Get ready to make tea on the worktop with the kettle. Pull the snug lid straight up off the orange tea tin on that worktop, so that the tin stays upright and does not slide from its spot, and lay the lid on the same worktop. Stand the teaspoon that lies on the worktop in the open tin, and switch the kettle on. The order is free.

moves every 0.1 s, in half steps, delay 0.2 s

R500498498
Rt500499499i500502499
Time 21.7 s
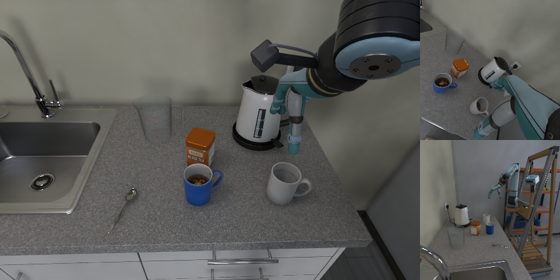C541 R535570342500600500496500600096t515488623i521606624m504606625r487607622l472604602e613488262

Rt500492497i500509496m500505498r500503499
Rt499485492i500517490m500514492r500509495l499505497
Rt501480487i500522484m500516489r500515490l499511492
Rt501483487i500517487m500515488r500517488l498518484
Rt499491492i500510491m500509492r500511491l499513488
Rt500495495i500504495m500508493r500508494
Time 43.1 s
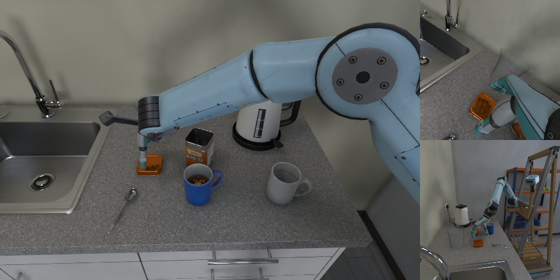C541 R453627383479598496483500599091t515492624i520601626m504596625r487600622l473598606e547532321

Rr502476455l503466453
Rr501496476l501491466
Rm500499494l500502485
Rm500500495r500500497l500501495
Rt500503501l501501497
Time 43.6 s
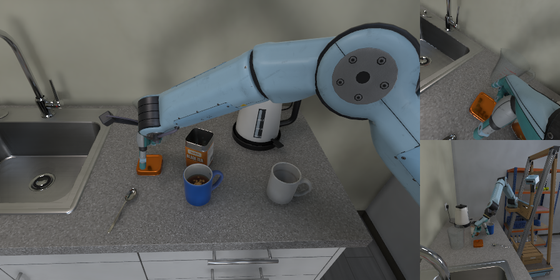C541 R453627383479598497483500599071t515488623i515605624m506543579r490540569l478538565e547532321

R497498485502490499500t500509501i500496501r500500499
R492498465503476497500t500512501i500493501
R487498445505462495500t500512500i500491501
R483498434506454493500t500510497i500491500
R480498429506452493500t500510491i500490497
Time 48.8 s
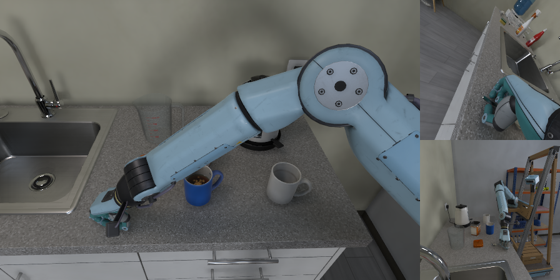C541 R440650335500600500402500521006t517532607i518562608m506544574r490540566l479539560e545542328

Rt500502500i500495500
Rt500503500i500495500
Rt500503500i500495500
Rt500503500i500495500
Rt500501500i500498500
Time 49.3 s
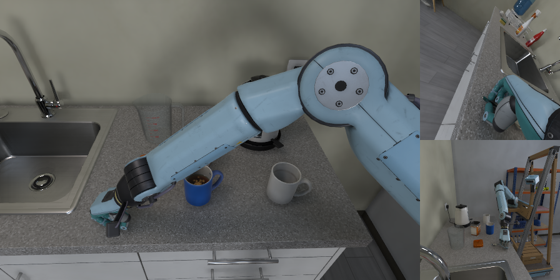C541 R440650335500600500402500521000t517535607i519556608m506544574r490540566l479539560e545542328

Rt501501498i501498498m500500499r500500499l500500499
Rt501503497i501496497m500500497r500500497l501500497
hold
Rt500504498i500496498m500500497r500500497
Rm500500497r500500497l500500498
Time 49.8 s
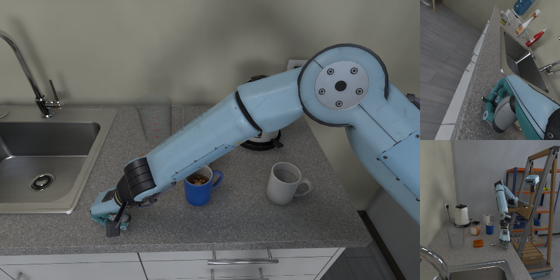C541 R440650335500600500402500521000t518535606i519554608m506544572r490540564l479539558e545542328

Rm500500497l500500498
Rm500500497r500500497l500500498
Rm500500497r500500497l501501498
hold
Rm500501497r500501498l500501498
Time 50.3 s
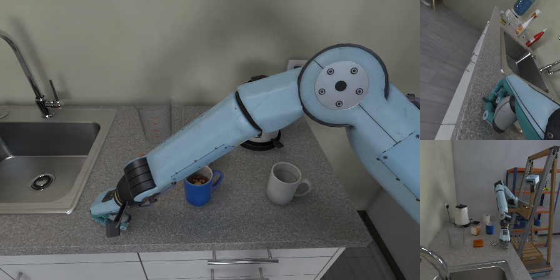C541 R440650335500600500402500521000t518535606i519554608m506544568r490540560l479539555e545542328

R500490498
R500482498
R500474498r499501499l500501499
R502466499
R502454500
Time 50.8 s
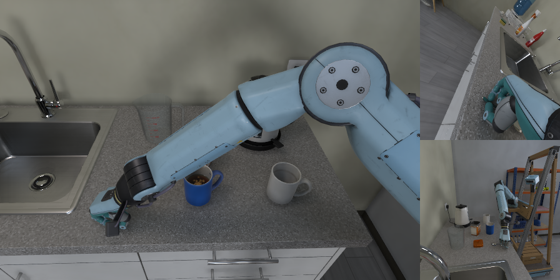C541 R440649335500600500402500521000t518535606i519554608m506545564r490541558l479541552e545542328

R502440500
R503428503500504502500
R508422510498510501500
R514424520498520501500e527454484
R519428533495532503500e523448473
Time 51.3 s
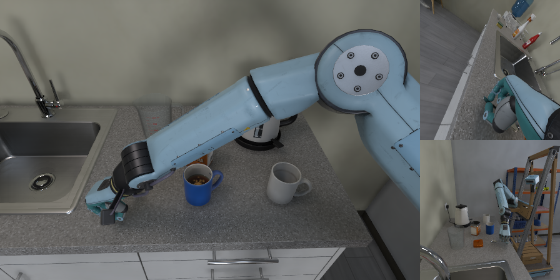C541 R440640335500600500402500522000t518535606i519554608m506545564r490542557l478541552e549539330

R523434543493540504500e519446465
R525436549493544504500e519450465
R527438550493546504500e518454467
R527438550493548504500e518458469
R527438550495548505500
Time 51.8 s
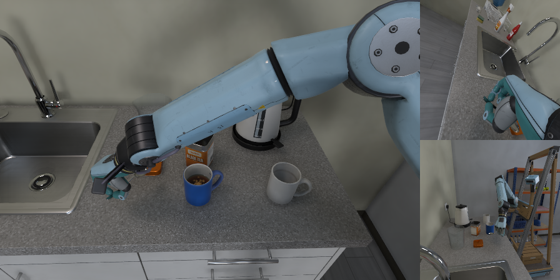C541 R444625343497600496411499545000t518535606i519554608m506545564r490542557l478541552e554529325

R526438552495548505500
R527438550493548504500
R528440552493548504500
R530444553494546509500
R534450554495546513500
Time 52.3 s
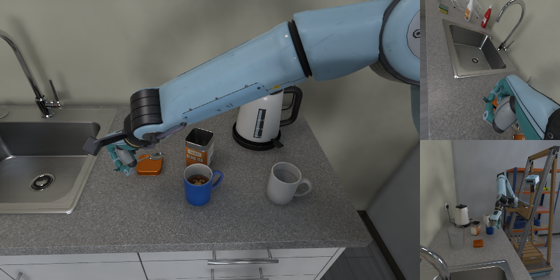C541 R449613353492599493431499572000t518535606i519554608m506545564r490542557l478541552e558521320

R536456554494544517500
R537460552493544519500
R537462552495542521500
R537462552495542521500e513476472
R537462552495542521500
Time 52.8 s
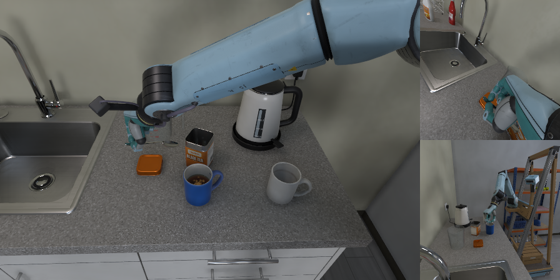C541 R455604365479598492457498590000t518535606i519554608m506545564r490542557l478541552e562516316

R537462552495544521500
R537462552495544521500
R537464552495544521500
R539464553494542523500
R540466549496540526500
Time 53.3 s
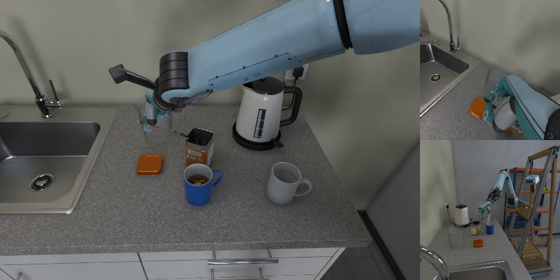C541 R460597375464593497483497599000t518535606i519554608m506545564r490542557l478541552e565511311

R541470545499538529500
R541474541505536532500
R544480538506534532500
R546482538508532535500
R547482536509530537500
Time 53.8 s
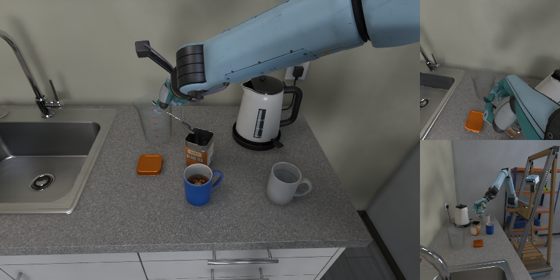C541 R467591385448585507512499599000t518535606i519554608m506545564r490542557l478541552e566508307

R547486534509528537500
R546490530509526537500
R545496527511522538500
R545502527513518538500
R543506525517514541500
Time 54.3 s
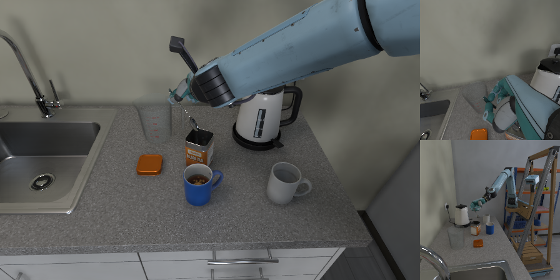C541 R477587395430567526534499594000t518535606i519554608m506545564r490542557l478541552e565506299

R533504518514510534500
hold
Rt499503499i501495498r500501500
R504498499501500504500
hold
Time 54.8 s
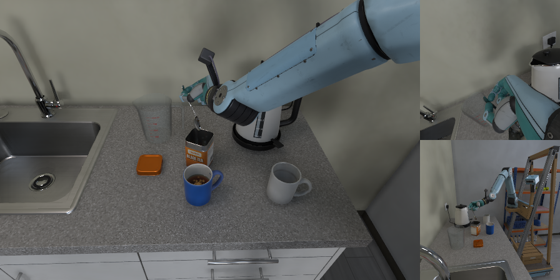C541 R483588399421548537542499591000t518535606i519554608m506545564r490542557l478541552e568506304

hold
hold
R501516496
R503536497
R505552497
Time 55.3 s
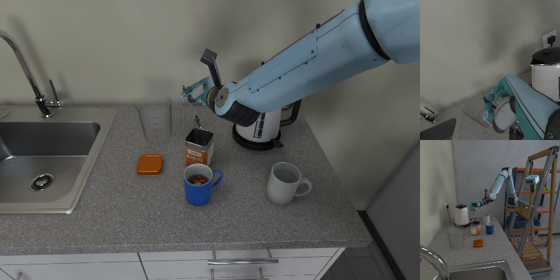C541 R483588399420547537542500591000t517535607i519553608m506545564r490542557l478541552e568506305

R507556498
R509556496
R508552494
R510550492
R510546492
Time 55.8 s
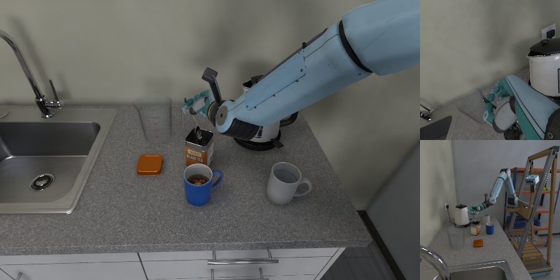C541 R484598399420547537542500591000t517535607i519553608m506545564r490542557l478541552e566509309

R512548493
R512548493
R512546495
R510544494
R507530496
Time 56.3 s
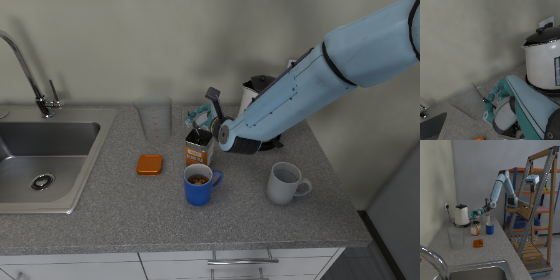C541 R486608398420547537542500591000t517535607i519553608m506545564r490542557l478541552e564514314

hold
hold
hold
hold
Rt500502499i500498498
Rt499500500i500499500
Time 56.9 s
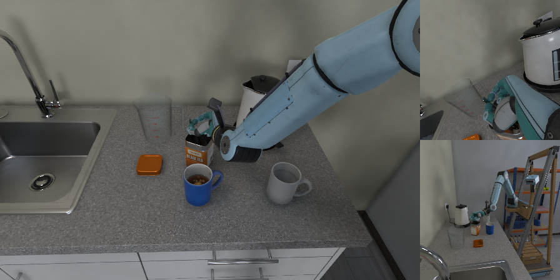C541 R487614398420547537542500591000t517535607i519553608m506545564r490542557l478541552e562516317

Rt500499500i500501500
hold
Rt500498500i500502500
Rt500497500i499504500m500500502r500499502l500499501
Rt500495500i499508499m500499505r500498503l501498503
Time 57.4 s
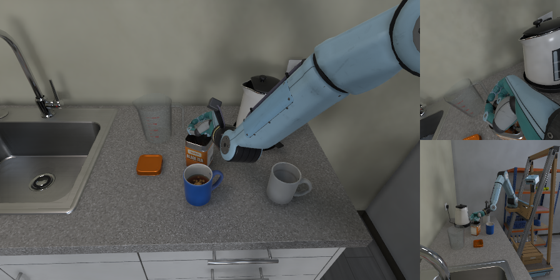C541 R487614398420547537542500591001t517534607i519554608m506545564r490542557l478541552e562516317

Rt500497500m500499507r500497504l501498503
Rt500499500r500498504l501499505
Rt501502500m500500505
R505490497m500500502r500500502l500500503
R510476494m500500502r500500502l500500502
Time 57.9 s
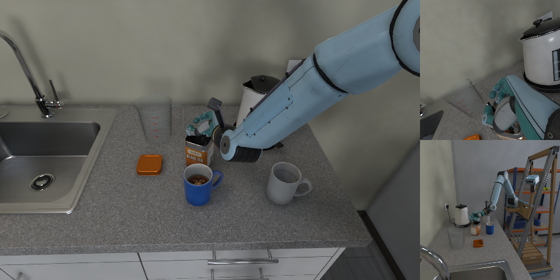C541 R487614398420547537542500591008t517530607i518562607m506544571r490539562l479539555e562516317

R519454490l500500502
R526434486m500500501r500500502
R526434486r500501501
Rr500501501
hold
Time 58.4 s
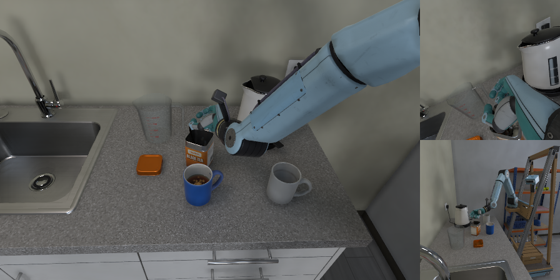C541 R490607396420547537542500591006t518532607i518563607m506543574r490539565l479539559e566512314

R503492497
hold
hold
R533498498497502487500t499502500i500499501e505486479
R566498498494504474500t499505500i500496501
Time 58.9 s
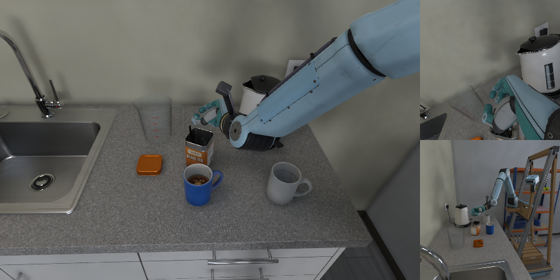C541 R491603395420547537542500591006t518532607i518563607m506543574r490540566l479539560e569509311

R591496498491506463500i501495500
R599498498490506456500i501494500
R601500498489506454500i501494500
R601502498489506454500i500495500
R601506500490506456500t500501499i500495499
